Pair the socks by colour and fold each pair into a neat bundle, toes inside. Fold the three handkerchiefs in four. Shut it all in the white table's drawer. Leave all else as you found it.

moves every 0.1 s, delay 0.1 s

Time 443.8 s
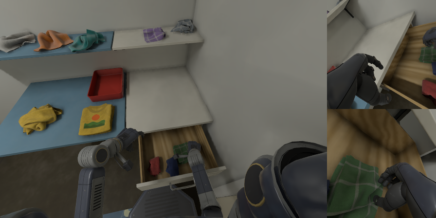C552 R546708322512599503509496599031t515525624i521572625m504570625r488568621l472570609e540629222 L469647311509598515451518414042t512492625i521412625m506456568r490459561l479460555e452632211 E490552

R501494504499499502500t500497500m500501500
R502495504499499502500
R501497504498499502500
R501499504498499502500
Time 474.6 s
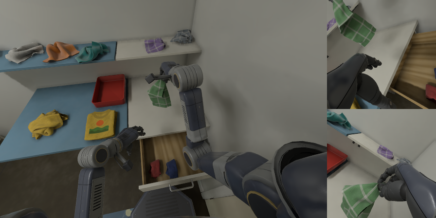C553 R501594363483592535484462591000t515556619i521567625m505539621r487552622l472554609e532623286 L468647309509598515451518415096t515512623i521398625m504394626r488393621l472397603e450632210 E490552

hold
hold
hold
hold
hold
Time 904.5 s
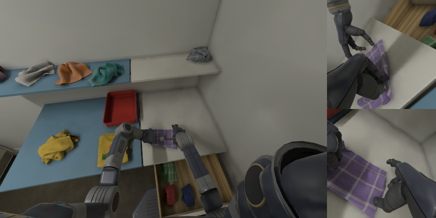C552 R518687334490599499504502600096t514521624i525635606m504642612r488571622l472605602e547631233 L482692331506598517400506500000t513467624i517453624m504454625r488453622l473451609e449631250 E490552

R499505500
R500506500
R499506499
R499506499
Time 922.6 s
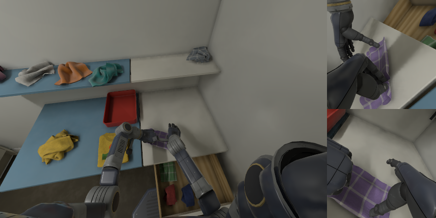C552 R509685335483598510519494598096t512496624i525635606m504642612r485631610l467614595e547631233 L482692331506598517400506500000t513467624i517453624m504454625r488453622l473451609e449631250 E490552

R493505498501504502500t501499500
R495509498
R496511498
R498510498t499500500
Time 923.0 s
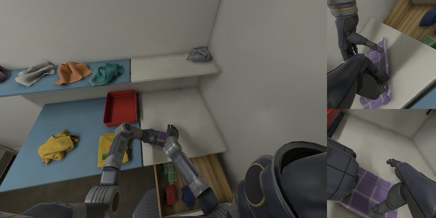C552 R506689335482598512527493596096t513495624i525635606m504642612r485631610l467614595e548631235 L482692331506598517400506500000t513467624i517453624m504454625r488453622l473451609e449631250 E490552

R499508499
R499504499
hold
hold
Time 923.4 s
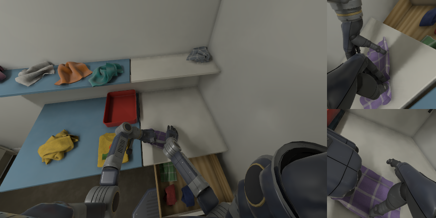C552 R506691335481597512527493596096t512495624i525635606m504642612r485631610l467614595e549632235 L482692331506598517400506500000t513467624i517453624m504454625r488453622l473451609e449631250 E490552

hold
R500501499
R502501498
R505501497
R506502497
R507502497
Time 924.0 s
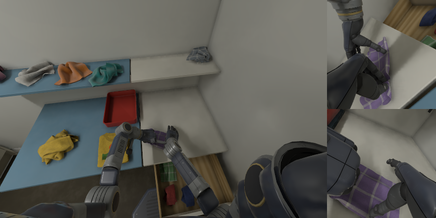C552 R507692335481597512527493596096t512495624i525635606m504642612r485631610l467614595e548631234 L482692331506598517400506500000t513467624i517453624m504454625r488453622l473451609e449631250 E490552

R508502497
R509503496
R509503495t499501500
R510504496
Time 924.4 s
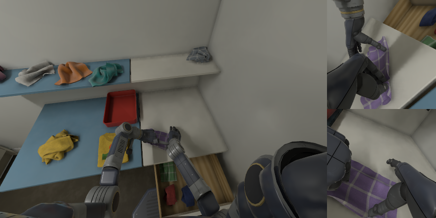C552 R510692334481597512527493596096t515495624i525635606m504642612r485631610l467614595e546630231 L482692331506598517400506501000t513467624i517453624m504454625r488453622l473451609e449631250 E490552

R510504496t497500500
R511503495t497500500 Lt504479493i502512495
R511504495 Lt505475491i502514494m501507496
R509504496 Lt505471488i501517492m501508495
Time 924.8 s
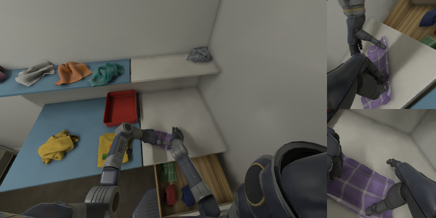C552 R515693333481597512527493596096t521495623i525635606m504642612r485631610l467614595e545629228 L482692331507598517400507501000t513467624i518452624m504454625r488453622l473451609e450631251 E490552

R509504496 Lt505468485i500519490m501509494
R509504496 Lt505465483i498522489m502509494
R508504496 Lt506464480i497524487m502510494
R505504496
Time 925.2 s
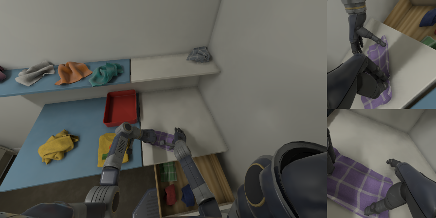C552 R516694333480597512527494596096t525495623i525635606m504642612r485631610l467614595e543630228 L480693332507598517400507500000t516464623i521450625m505453625r488453622l473451609e448632252 E490552

R503504497
hold
hold
Lt505465481
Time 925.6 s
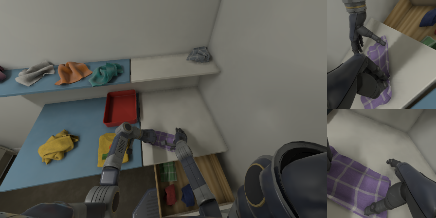C552 R517694333480597512527494596096t524495623i525635606m504642612r485631610l467614595e542629227 L480693332507598517400507500000t515463623i521450626m504455625r488453622l473451609e448632252 E490552

R501501498
R500496498
R499490499
R498487500t497500500
R498486501t498500500
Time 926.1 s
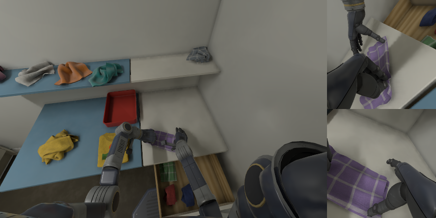C552 R520691331481597512527493596096t516495623i525635606m504642612r485631610l467614595e544628225 L482692331506598517400507500000t515463623i521450626m504455624r488453622l473451609e449631251 E490552

R498486501
R499490500
hold
R499499499
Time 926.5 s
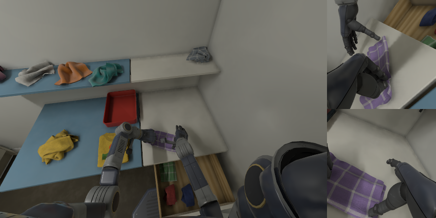C552 R519685332481597512527493596096t515495624i525635606m504642612r485631610l467614595e544628224 L482692331506598517400506500000t515463623i521450626m504455624r488453622l473451609e449631251 E490552

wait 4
R499501500
hold
hold
hold
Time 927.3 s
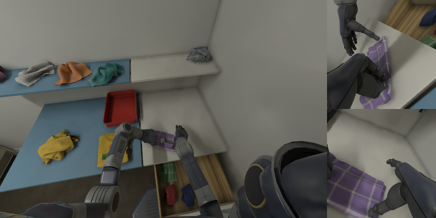C552 R519685332481597512527493596096t515495624i525635606m504642612r485631610l467614595e544628225 L482692331506598517400506500000t515463623i521450626m504455624r488453622l473451609e449631251 E490552

R499498501500497499500t500504501i496456520m500456514r503467512l505485510
R499497504500494499500t500508501i496452520m500452514r503464512l505482511
R498496507499491499500i497459513m500461508r502470508
R497494508499489498500i499482502r500485501l501492504
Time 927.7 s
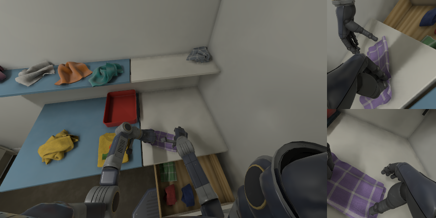C552 R519685334482598511520493598083t515500624i521594625m504601626r487600621l472599605e545629226 L482692331506598517400506500000t515463623i521450626m504455624r488453622l473451609e449631251 E490552

R496493510499488498500i500489500m500489500r500487500l500494503
R497494511499487498500t500492500i500488500m500488500r500488500l500487503
R496494511499486498500t500487499i500489500m500488500r500488500l501490502
R496494510499486498500i500495500m500488500r500488500l501488500
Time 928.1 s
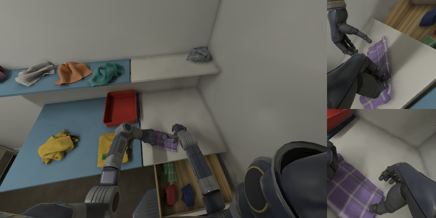C552 R518682339483598505501495600067t515500625i521577626m504586625r488584621l472587609e548631232 L482692331506598517400506500000t515463623i521450626m504455624r488453622l473451609e449631250 E490552

R495495510500486498500t500497500m500496500r500494500l500492500
R495495511500486498500t500514501i500496499m500500499r500495500l500493500
R495495512499486498500t500504500i500499500m500497500l500497500
R495496512499486498500t500508499m500495500l500498500
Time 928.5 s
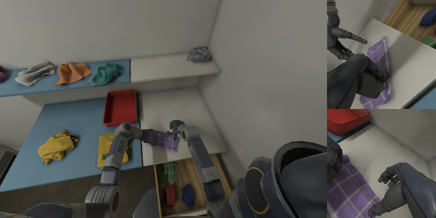C552 R516680344485599501479496598061t515500626i521572625m504580625r487575621l473577609e550632241 L482692331506598517400506500000t515463623i521450626m504455624r488453622l473451609e449631250 E490552

R494497511500486499500t500506498r500499500
R492497511500486499500t500510500m500496500
R491497512500487498500t500512500
R489497512500487498500t500514500
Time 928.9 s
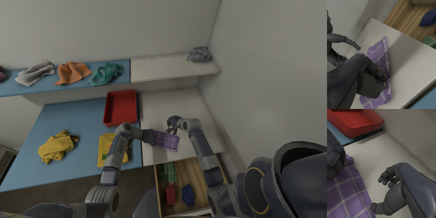C552 R514678349488599497458497591051t515508624i521573626m504574625r487574621l472576609e553633251 L482692331506598517400506500000t515463623i521450626m504455624r488453622l473451609e449631250 E490552

R488497511500486499500t501517498i500492498m500496499
R488497511501486499500t500503500i500500499m499500500
R488498511500486499500t500506500i500498500m500499500
R487498510500486499500t500498501i500504501m500502501
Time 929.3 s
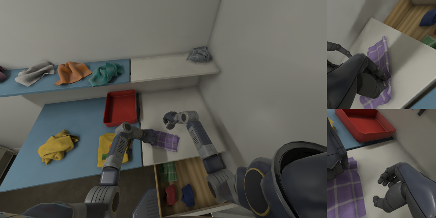C552 R509678355491599495440499580035t515521624i521570624m504572625r488574621l472576609e555632262 L482692331506598517400506500000t515463623i521450626m504455624r488453622l473451609e449631250 E490552

R487498509500486499500m500501500
R487499508500486498500t500498500
R487499507501486499500i500501500
R486499505501487500500
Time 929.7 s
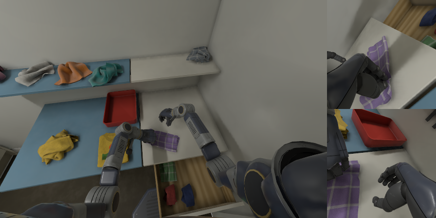C552 R503677359495600493424500565037t515521624i521572625m504573625r488574621l472576609e556629274 L482692331506598517400506500000t515463623i521450626m504455624r488453622l473451609e449631250 E490552

R485500505501487499500
R484500504501486499500
R484500503501486500500
R483500503501486500500
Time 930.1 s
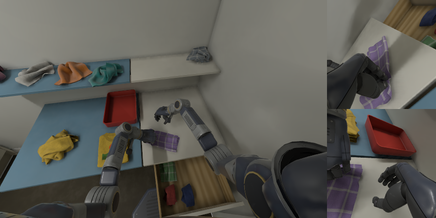C552 R497677362497600494412500547037t515521624i521573625m504573625r488574621l472576609e555625283 L482692331506598517400506500000t515463623i521450626m504455624r488453622l473451609e449631250 E490552

R483500502501487500500
R485500501501489500500
R488501500501491500500
R490500500501493500500
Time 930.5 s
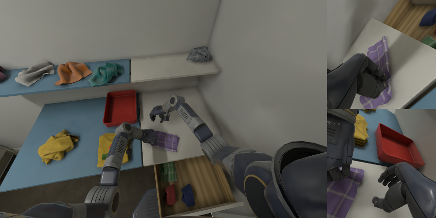C552 R490678363498600494405500530037t515521624i521573625m504573625r488574621l472576609e552620291 L482692331506598517400506500000t515463623i521450626m504455624r488453622l473451609e449631250 E490552

hold
hold
R500500498
hold
hold
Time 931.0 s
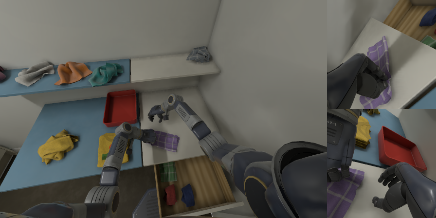C552 R489678363498600495403500525037t515521624i521573625m504573625r488574621l472576609e551618294 L482692331506598517400506500000t515463623i521450626m504455624r488453622l473451609e449631250 E490552

hold
R499500498500499499500
hold
R500499498
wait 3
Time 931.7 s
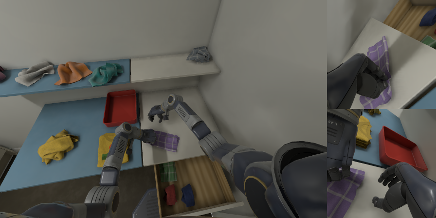C552 R489678363499600495403501525037t515521624i521573625m504573625r488574621l472576609e551618294 L482692331506598517400506500000t515463623i521450626m504455624r488453622l473451609e449631250 E490552

R498500496t500504500i500499500m500499500r500497500l500497500
R496501493501500500500t501516497i500493499m500496499
R495502490501499500500t500505499i500497500m500499500
R495503488501498500500t501516496i500491498m500495499r500499500
R494505487501498500500t499493502i500502501m500500501
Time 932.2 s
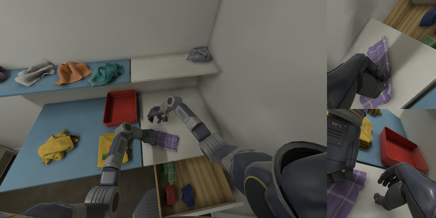C552 R488678361499600496403500524024t516531623i521568625m504570625r488571621l472573609e551620292 L482692331506598517400506500000t515463623i521450626m504455624r488453622l473451609e449631250 E490552

R493506487502498500500
R493506488
R494507488501499500500
R495507489502498500500
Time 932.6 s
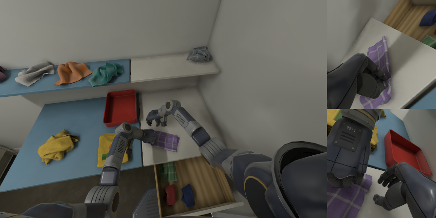C552 R485681356499600498402500521030t515525625i521570626m504570625r488571621l472573609e551622289 L482692331506598517400506500000t515463623i521450626m504455624r488453622l473451609e449631250 E490552

R495508489
R495508490501498500500
R495509491
R496510491
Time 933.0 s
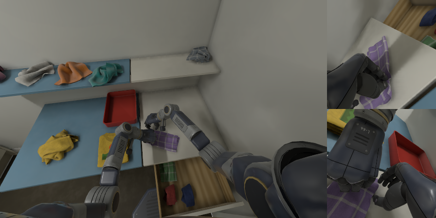C552 R483685352499600500402499519031t515524625i521570626m504570625r488571621l472573609e550624286 L482692331506598517400506500000t515463623i521450626m504455624r488453622l473451609e449631250 E490552

R496511491
R497511494
R499510497
R500508499501500500500
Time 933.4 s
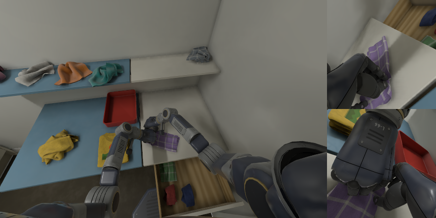C552 R481690349499600500402499518031t515524625i521570626m504570625r488571621l472573609e550625284 L482692331506598517400506500000t515463623i521450626m504455624r488453622l473451609e449631250 E490552

R499506499
hold
hold
hold
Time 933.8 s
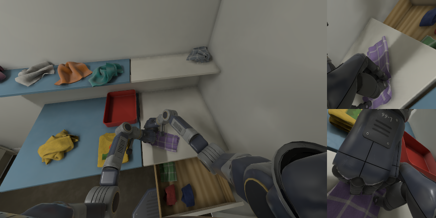C552 R481692349499600500402499518031t515524625i521570626m504570625r488571621l472573609e549624284 L482692331506598517400506500000t515463623i521450626m504455624r488453622l473451609e449631250 E490552

hold
R500502498
R500504498
R500506498
hold
Ri500500499 Lt504468483i497523488m502509495
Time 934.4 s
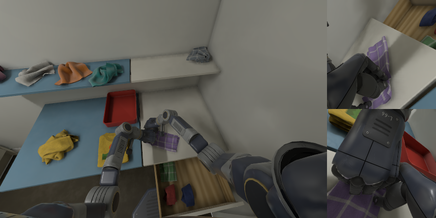C552 R481692350499600501402499518032t515523625i521570626m504570625r488571621l472573609e549624285 L482692331506598517400506500000t515463623i521450626m504455624r488453622l473451609e449631250 E490552

R500505498 Lt503475489i497519491m501506496
Lt503477490i498518492
Rt500500499 Lt503473487i497520490m502506496
Lt504469485i497522489m502507496
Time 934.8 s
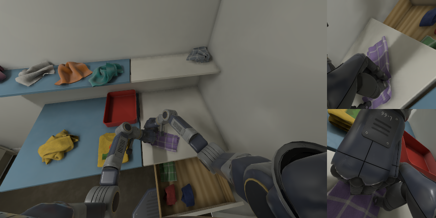C552 R479693351499600501402499518032t515523625i521569625m504570625r488571621l472573609e547625287 L480693332506598517400506500000t515463623i521450625m503456624r488453622l473451609e448632252 E490552

Ri499501501 Lt505466482i497524487m502508495
Rt500501500i499502501m500499500r500497500l500497500 L499500499t505465481i497525487
Rt501508499i500498500m500498499r500495500l500495500 Lm501510494
Rt501516497i500495499m500496499 Lt504467483i496523488m501509494
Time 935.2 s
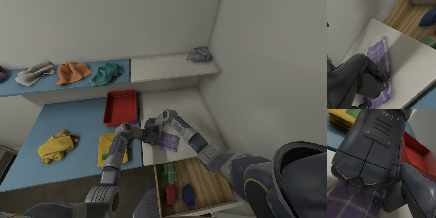C552 R479694351499600501402499518032t515523624i521569625m504570625r488570621l472572609e547625286 L480693332506598517400506500000t516463623i522450626m505455625r488453622l473451609e448632252 E490552

Rt501518496i500493499m500495499r500497500l500497500 Lt503474488i497519491m500507496
Rt501511498r500498500l500498500 Lt502482493i498515493m501504497
Rt500501500i500497500r500497500l500497500 Lt501485494i498513494m502503498
Rt500496502m500499501r500496500l500496500 Lt502481492i498516493m502504498
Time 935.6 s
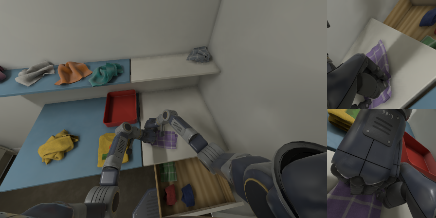C552 R481693350498600501402498518010t516539621i521564624m504564624r488565621l472567609e549624285 L482692331506598517400506500000t515463623i521450626m503455624r488453622l473451609e449631250 E490552

Rt499494502i500500501 Lt501485494i498514494m501504498
Rt499495502i500501501r500497500l500497500
Rm500499500 Lt501482494i497514494
Rt500497501r500498500l500498500 Lt501484495i494511495
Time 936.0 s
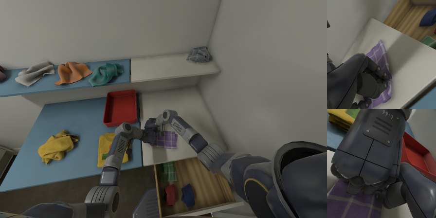C552 R481693350498600501402498518015t515534623i521564625m504564625r488561621l472563609e549624285 L482692331506598517400506500000t517464623i526452625m505455625r488453622l473451609e449631250 E490552

hold
Rt500497501 Lt502481492i496515493m500505497
Lt502477490i497518492m500507496
Rt500497501 Lt503473487i496520490m500508495
Lt503470485i495522489m501509495
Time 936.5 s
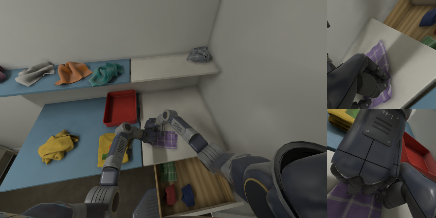C552 R481693350498600501402498518016t515533623i521564625m504563625r488559621l472561609e549624285 L482692331506598517400506500000t516463623i523450626m504454625r488453622l473451609e449631250 E490552

Lt505466482i496524488m501510494
Lt505465480i496525486
Li496525487
Rt500497501
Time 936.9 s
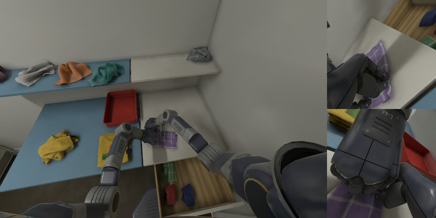C552 R481693350499600501402498518016t515533623i521564625m504563625r488559621l472561609e549624285 L482692331506598517400506501000t515462623i522450626m504455625r488453622l473451609e449631250 E490552

hold
R502504497t500506499i500496500m500497500
R503505497t502519493i500489497m500493498r500499500l501499500
R504505497t504532484i499481493m500490496
R504505497t504531483i499481493m501490496r500498500l500498500
R504504497t504525486r500498500l500498500
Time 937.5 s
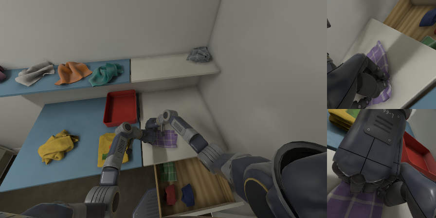C552 R482693350499600501402498518000t516543621i521559624m504558624r488559621l472561609e549625284 L482692331506598517400506500000t515462623i522450626m504455625r488453622l473451609e449631250 E490552

R504505497t504525486m501492497r500498500l500498500
R504506497t504525486i500481493m500491497r500498500l500498500
R504506497t504526485i500480492r500497500l500498500
R505506496m500490496l500498500
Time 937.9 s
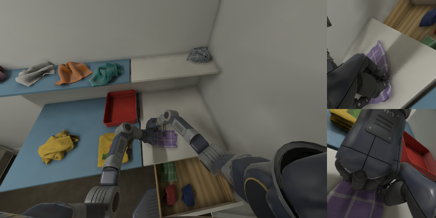C552 R481694351498600501402498518000t516546620i520560624m505557624r488556621l472558609e548626286 L480693332506598517400506500000t515462623i522450626m504455625r488453622l473451609e448632252 E490552

R505506496t504526485i499479492m500490496r500498500l500498500
R505506496l500498500
R505507496t503527484r500499500
R504507496i500477491m501491496r500498500l500498500
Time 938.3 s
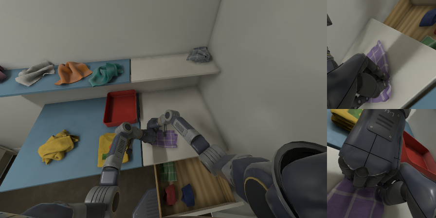C552 R484693350498600501402498518000t517547620i520560625m503554624r488554621l472556609e550625283 L482692331506598517400506501000t515462623i522450626m504455625r488453622l473451609e449631251 E490552

R503506497
hold
R502506498
Rt503526485i504476490
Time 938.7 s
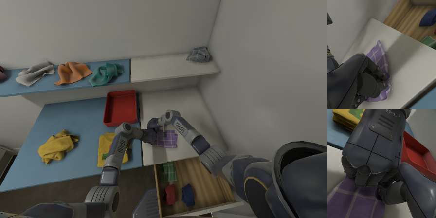C552 R482694351498600501402498518000t517548620i516560625m503553624r488552622l472554609e549626285 L480693332506598517400506500000t515462623i522450626m504455625r488453622l473451609e448632252 E490552

hold
Rm501492496
R501506496r500499500l500499500
Rt501525484i501474489m501493497
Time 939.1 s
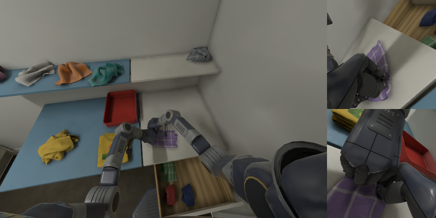C552 R485692350498600501402498519000t520550620i519561626m504550623r488552621l472554609e551625283 L482692331506598517400506501000t515462623i522450626m504455625r488453622l473451609e449631251 E490552

hold
Rr500499500
Rt501526484
hold
R501505496 L500499499
R502502496l500499500 L500497499500502500500
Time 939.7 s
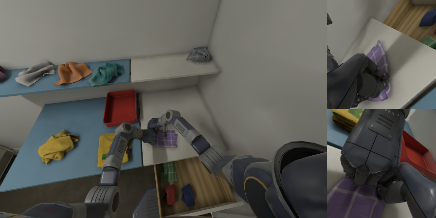C552 R483693351498600501402498518000t519550620i518561626m504550623r488550622l472553609e549626284 L480693332506598517400506500000t515462623i522450626m504455625r488453622l473451609e448632252 E490552

R502497496 L501493499500503500500t505468483i496524488m502509495
R503492497 L501489499500503500500t503475488i497520491m501507496
R502487498i502473489 L502488498501504500500t502483493i498515493m501504497
R502486498 L502488498501505499500t502485494i498513494m502503498
